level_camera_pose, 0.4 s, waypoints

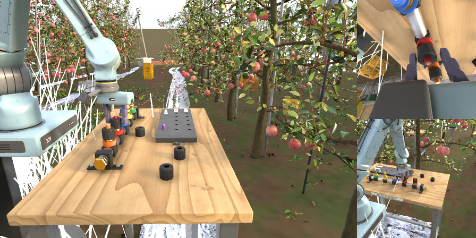R -217 214 679, 0 100 0, 98 0 -19, 44. Camera 1155, 0 30 95, 100 0 0
R446553420500600500598500481044

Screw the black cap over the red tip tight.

R447553416500600500585500553044
